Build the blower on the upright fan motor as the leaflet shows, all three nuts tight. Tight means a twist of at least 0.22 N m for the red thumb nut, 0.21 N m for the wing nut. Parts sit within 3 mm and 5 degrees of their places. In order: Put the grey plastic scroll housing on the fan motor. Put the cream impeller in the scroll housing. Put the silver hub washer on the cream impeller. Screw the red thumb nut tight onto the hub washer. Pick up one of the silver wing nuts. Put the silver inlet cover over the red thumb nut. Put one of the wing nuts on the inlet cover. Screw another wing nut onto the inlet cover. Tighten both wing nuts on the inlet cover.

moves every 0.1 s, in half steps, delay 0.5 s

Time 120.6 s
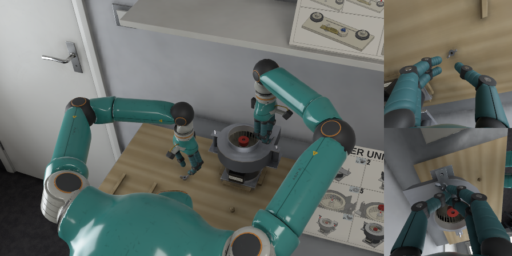C544 R539748492503599490443494418000t500498644i512505645m488496643e568688429 L477784497500600500425500566024t500522646i512480647m488480647e403720498

R502500499
R505502497502500499500t500518490i500477485
R507502496503500498500 L500500500500502500500
R509502495502500496500
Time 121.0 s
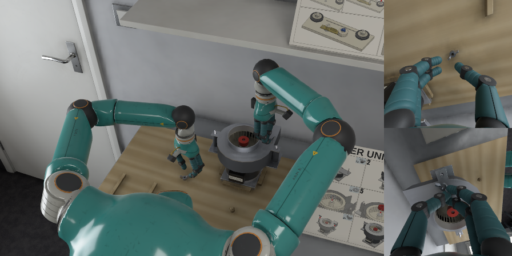C544 R539747492503599490443494418000t500498644i512505645m488496643e568688429 L477786497500600500425500566024t500522646i512480647m488480647e404721498

R509500495502500496500
R509500495
R509500495503500498500
R508502493
R508502493502500496500
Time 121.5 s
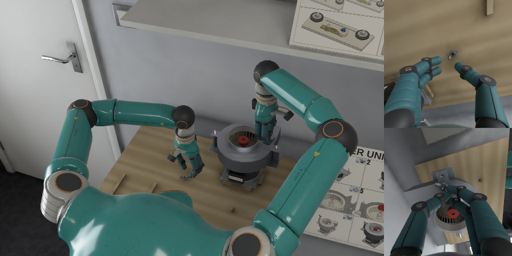C544 R540748492505600492443496418000t500498644i512505645m488496643e569687428 L477786497500600500426500567024t500522646i512480647m488480647e404721498

R509502495502500496500
R505502497
R503504498
R501506502
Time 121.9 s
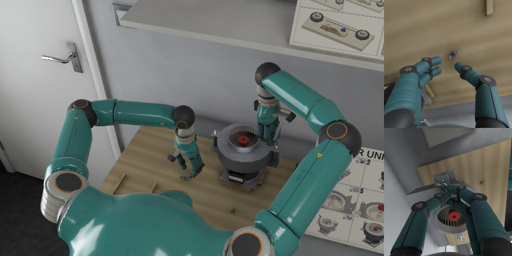C544 R542748491506600494443499418000t500498644i512505645m488496643e571687426 L477786497500600500426500567024t500522646i512480647m488480647e404721498

R499506503
R498506501
R498508501502500499500
R498508501
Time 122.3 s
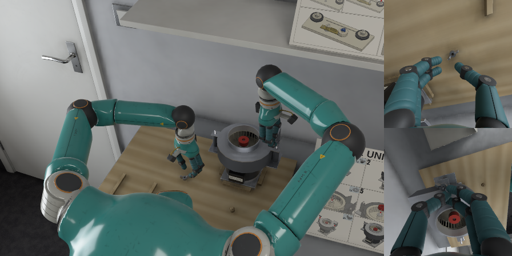C544 R543749490508600495443500418000t500498644i512505645m488496643e572687425 L477786497500600500426500567024t500522646i512480647m488480647e404721498

R500508500
R500510500
R500512500
R500508500
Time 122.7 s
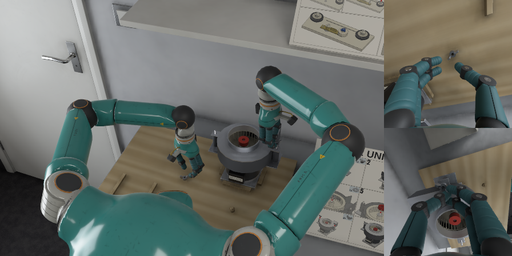C544 R543750490508600495443501418000t500498644i512505645m488496643e572688425 L477786497500600500426500567024t500522646i512480647m488480647e404721498

R500500500
hold
hold
hold
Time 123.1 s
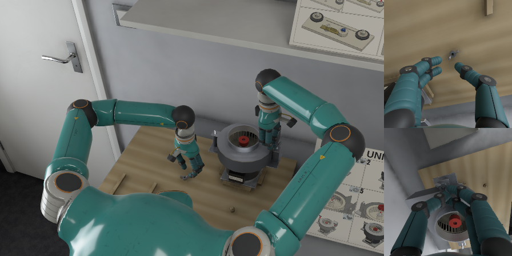C544 R543752490509600496443501418000t500498644i512505645m488496643e572688425 L477785497500600500426500567024t500522646i512480647m488480647e404721498

hold
hold
L498506501
L499514503500498500500
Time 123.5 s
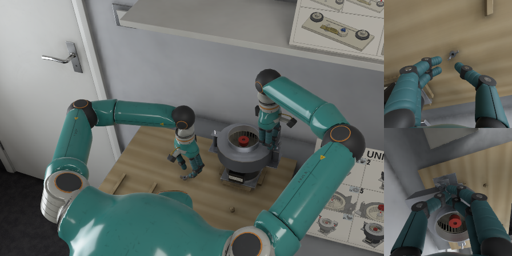C544 R543752490508600496443501418000t500498644i512505645m488496643e572688425 L477786497500600500426500567024t500522646i512480647m488480647e404721498

L499524503
L498528501
L498528501
L500522500
L500514500
hold
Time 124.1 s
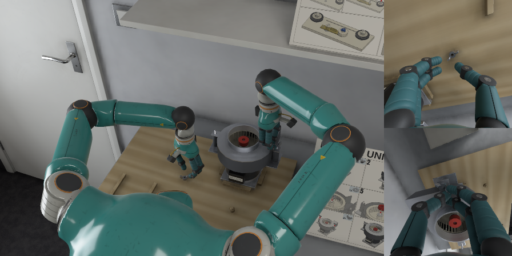C544 R543752490508600496443501418000t500498644i512505645m488496643e572688425 L477788497500600500425500566024t500522646i512480647m488480647e404722497

hold
Lt500495500i500504500m500504500
Lt500494500i500505500m500505500
Lt500494500i500505500m500505500
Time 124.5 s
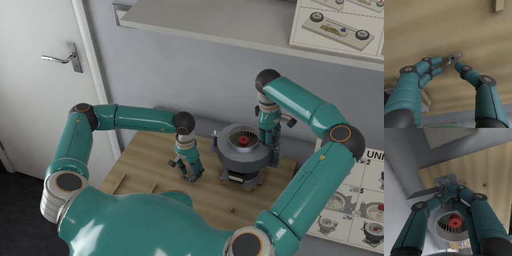C544 R543752490508600496443501418000t500498644i512505645m488496643e572688425 L477793497500600500425500566024t500522646i512480647m488480647e404725497

Lt500494500i500505500m500505500
Lt500494500i500505500m500505500
Lt500494500i500505500m500505500
Lt500494500i500505500m500505500
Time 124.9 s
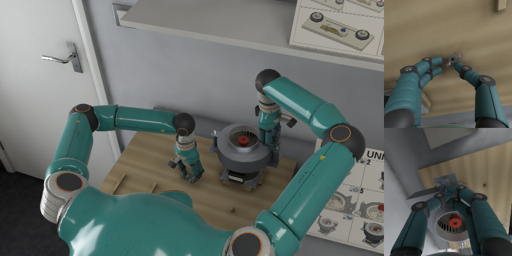C544 R543752490508600496443501418000t500498644i512505645m488496643e572688425 L477793497500600500425500566018t500518646i512483647m488483647e404725497

Lt500494500i500505500m500505500
Li500505500m500505500
L500496500t500498499i500501499m500501499
L500492500t500489494i500508496m500508496
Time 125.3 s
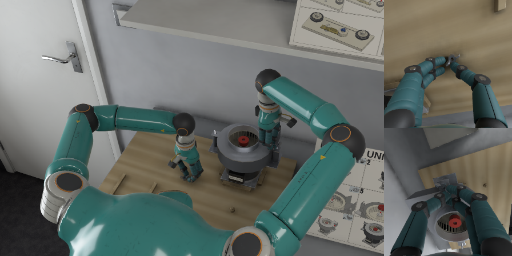C544 R543752490508600496443501418000t500498644i512505645m488496643e572688425 L477793497500600500425500566006t500511646i512488647m488488647e404725497

L500486500t500480488i500516492m500514493
L500480500t500475484i500521489m500519490
L500476500t500478486
L498476501m500515492
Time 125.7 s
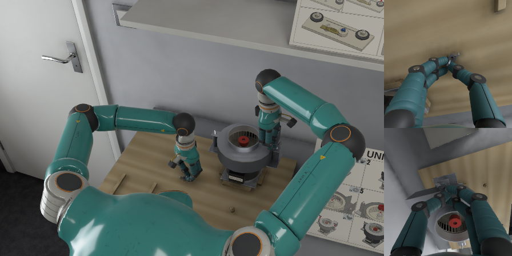C544 R543752490508600496443501418000t500498644i512505645m488496643e572688425 L477793497500600500425500566000t500507646i512492647m488493647e404725497

L500484500t500480487i500521489
hold
hold
hold
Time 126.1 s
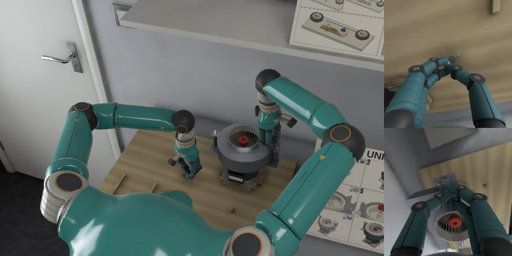C544 R543752490508600496443501418000t500498644i512505645m488496643e572688425 L477789497500600500425500566000t500502643i512493646m488498644e403723497

L509476504498512501500
L519450507499526503500
L527426509498538504500
L531414509496548505500
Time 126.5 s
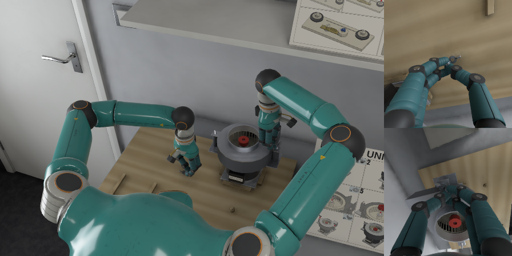C544 R543752490508600496443501418000t500498644i512505645m488496643e572688425 L477787497500600500425500566000t500502643i512494646m488498644e403722497

L536406509496552505500
L537404510496554505500
L542410512496554505500
L549422515495554503500
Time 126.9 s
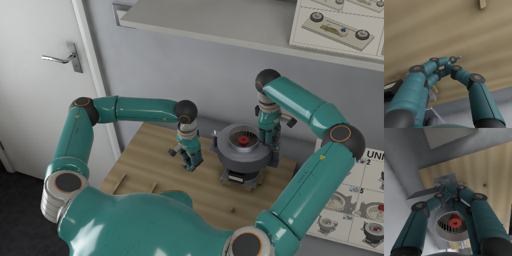C544 R543752490508600496443501418000t500498644i512505645m488496643e572688425 L480777498498600499438500578000t500502643i512494646m488498644e407717498

L559444516493552504500e574462483
L565466519495548503500e582460476
L566486521497542502500e579476473
L558496519496534500500
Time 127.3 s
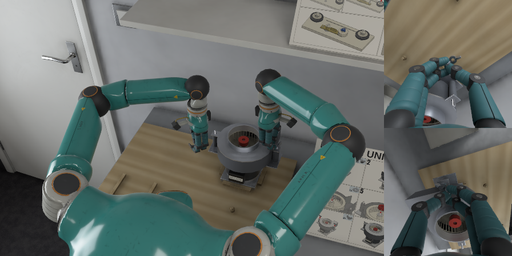C544 R543752490508600496443501418000t500498644i512505645m488496643e572688425 L489757501494600497473501596000t500502643i512494646m488498644e419706497

L532504511498518501500
L509502504
hold
Lt500481488i500521488
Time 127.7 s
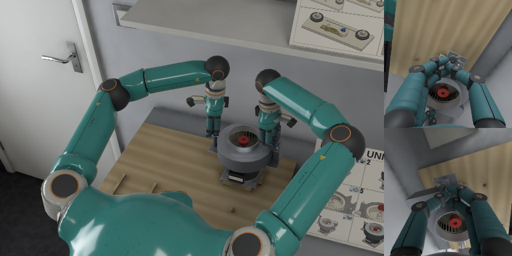C544 R543752490508600496443501418000t500498644i512505645m488496643e572688425 L502748505490599495509506599000t500502643i512494646m488498644e436699492

hold
L497502502
L492502502
L490502503
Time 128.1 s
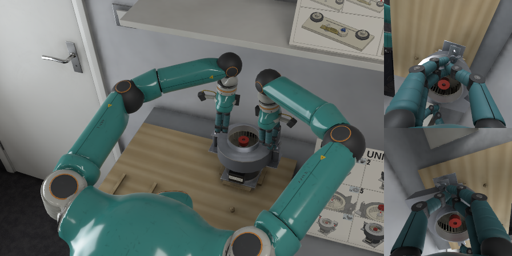C544 R543752490509600496443501418000t500498644i512505645m488496643e572689425 L506749506489599495517507598000t500502643i512494646m488498644e441699490

L490502503
L490502503
L492502502
L497504502
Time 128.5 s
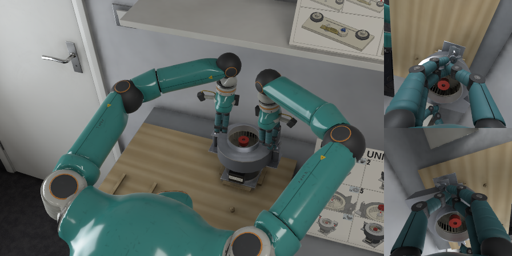C544 R543752490508600496443501418000t500498644i512505645m488496643e572689425 L505749506490599495516507598000t500502643i512494646m488498644e440699491

L500506500
L502506499
L503506501
L503508501
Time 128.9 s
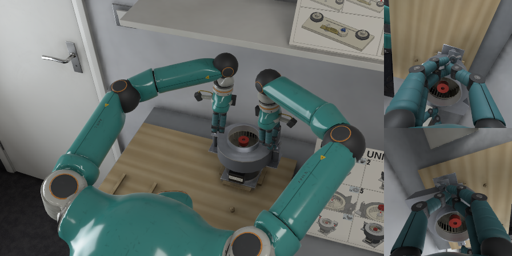C544 R543752490508600496443501418000t500498644i512505645m488496643e572689425 L503749507490599495516507598000t500502643i512494646m488498644e438700491

L502508499
L502510499
L500510500
L500510500
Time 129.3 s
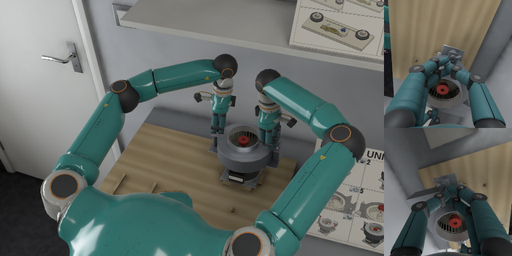C544 R543752490508600496443501418000t500498644i512505645m488496643e572689425 L503751507490599495516507598000t500502643i512494646m488498644e438700492

L500508500
L500506500
L500500500
hold
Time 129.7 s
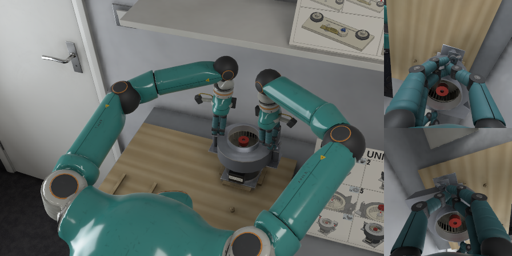C544 R543752490508600496443501418000t500498644i512505645m488496643e572689425 L504753507489599495516507598000t500502643i512494646m488498644e438701492

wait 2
Lt500481489i500522487
hold
Rt500509495i500488494m500494497 Lt500490495i500512494m500507496
Rt500501500i500499500m500499500 Lt500500499i500500501m500500501
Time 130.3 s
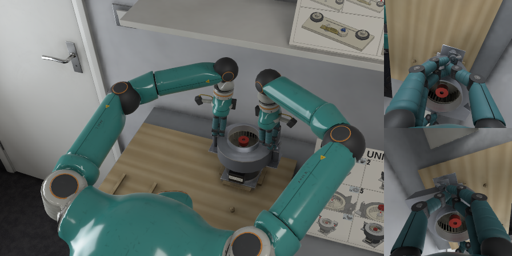C544 R543752490508600496443501418000t500498644i512506645m488497644e572689425 L504753507489599495516507598000t500502644i512494646m488498644e438702492

Rt500498500i500501500m500501500 Lt500501500i500498500m500499500
Rt500497500i500502500m500502500 Lt500503500i500497500m500498500
Rt500496499i500503499m500504499 Lt500504500i500496499m500497499
Rt500490501i500509500m500511501 Lt500511501i500491500m500492500
Rt500482501i500520500m500518502 Lt500521501i500483500m500485501
Rt500481502i500522501m500521504 L498500504500500500500t500524502i500485501m500485502
Rt500484502i500511501m500518503 Lt500522502i500493501
Ri500500501m500510502 Lt500508501m500494501
Rt500498501i500495501 Lt500498500
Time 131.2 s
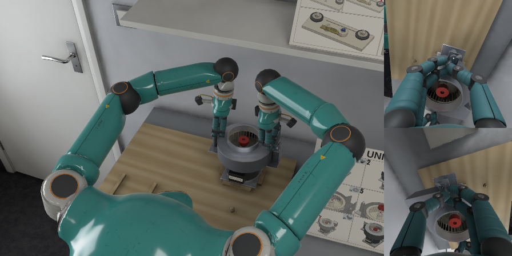C544 R543752490508600496443501418000t500495643i512510645m488499642e572689426 L504753507490599495517507598000t500505643i512489646m488494644e438702492

Lt500494500
Lt500495500
Lt500497500
R507498496501500502500 L499498491501500497500
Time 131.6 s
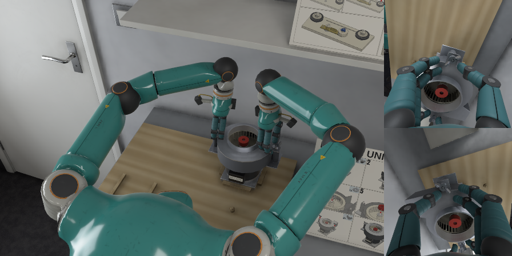C544 R543752490508600495443501418030t500477645i512527646m488520646e572689425 L504753507490599495517507598034t500530645i512477647m488480646e438702492

R520496490503500505500 L500496477501500495500
R526496482504500507500 L495496468505500492500
R522500475504500507500 L489498470504500491500
R512500469501500506500 L481500476504500491500
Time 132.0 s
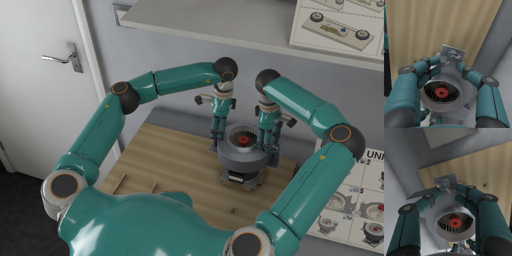C544 R543752490508600496443501418029t500476646i512523647m488522647e572689425 L504753507490599495517507598029t500524645i512478647m488478646e438702492

R499500468502500508500 L473502486503500493500
R487500471t500503499 L469502495501500495500t500498500
R477500477501500502500 L467500508t500498500
R468500489 L472500519t500498500
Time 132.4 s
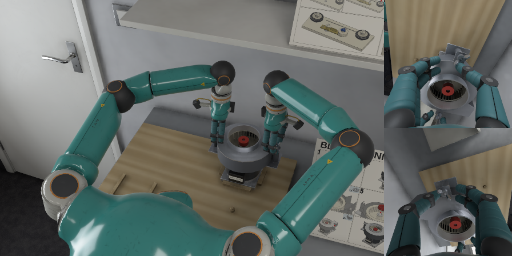C544 R547751487504600499443501418029t500476646i512523647m488522647e577689420 L503752502495600498517503598029t500524645i512478647m488478646e432701494

R467500504t500505499 L481502530500498500500
R473500517t500505499 L493504535t500502501
R479500527t500504499e481496523 L506504534
R491500531t500502499 L517502527t500505501
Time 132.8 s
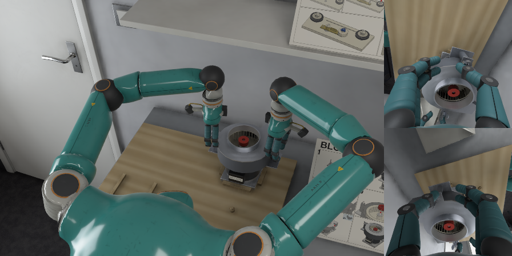C544 R545751481501600500443500418031t500474646i512523647m488522647e581689415 L498752500500600500518500598027t500522645i512478647m488478646e424701496

R505502535t500499500 L525502518t500506501
R518502529 L530502507t500506501
R528502518t500495501 L532502495t500505501
R532502506 L526500482
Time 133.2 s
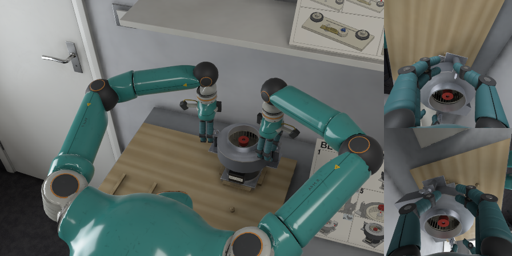C544 R540751483501600500442500418025t500480645i512523647m488522647e578688418 L496752506500600500517500599024t500519645i512478647m488478646e423702496

R534502494t500493502 L519500474
R529502482t500493502 L507500470t500499500
R522502470t500494502 L497500469t500497500
R508502467 L486500473t500495499
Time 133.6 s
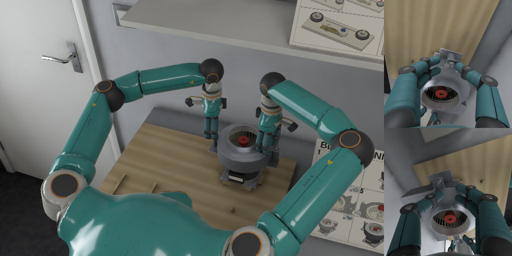C544 R542751489500600500443500418023t500482644i512523647m488522647e576689421 L501753508500600500517500599030t500525646i512478647m488478646e429702495

R492500467 L474500481t500492499
R479500473t500502500e504490488 L467502492t500491498
R469500484t500504499e497492499 L463502508t500492498
R466500497t500506499e492494510 L470500520
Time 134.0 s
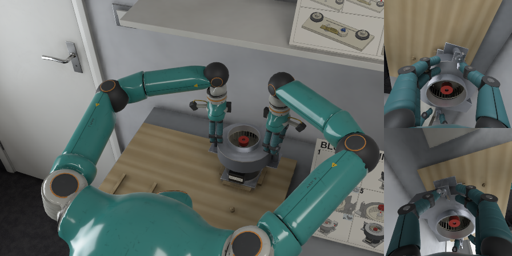C544 R547751486500600500443500418031t500474646i512523647m488522647e580690417 L503753502500600500517500599035t500530647i512478647m488478646e429702495

R468500512t500507498 L482502528
R473500525 L494504532
R485498533t500504499 L502502534t500503501
R499500533t500501500 L513502529t500505502
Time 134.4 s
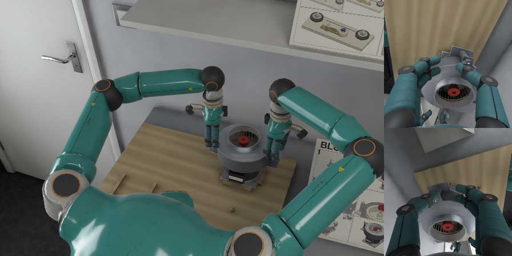C544 R545752481501600500442501418034t500471647i512522647m488522647e581688415 L498753500500600500518500598026t500521645i512478647m488478646e424702496

R514502531t500499501 L524502520t500507502
R525502522t500497501 L531502509t500508502
R532502514t500495502 L532502495t500507502
R533502501t500493502 L527502483
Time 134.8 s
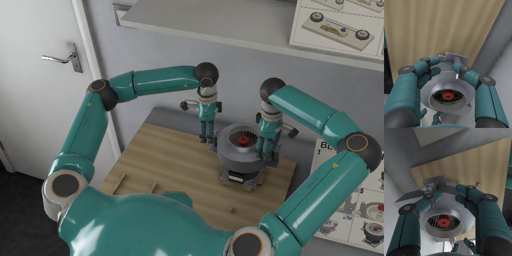C544 R540752484501600500442500418025t500480644i512523647m488522647e578688419 L496753506500600500517500598022t500517644i512478647m488478646e423702496

R531502486t500492502 L519500474
R524502474t500492502 L510500470
R513504467 L499500468
R498502466t500499500e512490477 L487500471t500496499
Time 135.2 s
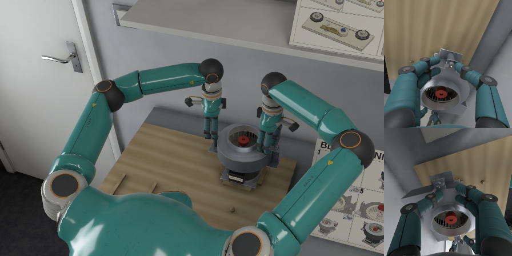C544 R543751489500600500443500418023t500482644i512522647m488522647e577690421 L501753508500600500517500599029t500524646i512478647m488478646e429702495

R485500472t500502499 L476502480t500493498
R474498481t500504499 L468502494t500492498
R468500494t500506499 L465504507t500492498
R466500506t500507498 L469502519
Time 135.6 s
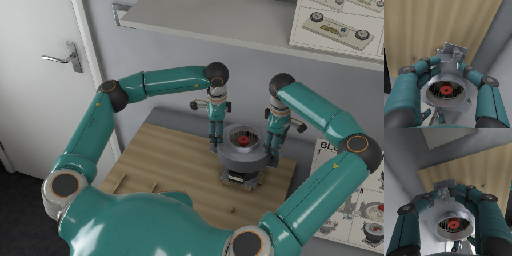C544 R547752485500600500443501418033t500472647i512522647m488522647e580690417 L503753502500600500517500599035t500530647i512478647m488478646e429702495

R469500521t500507498 L479502527
R479500531 L489502532
R496500535 L502502534t500503501
R510500532 L515502528t500505501
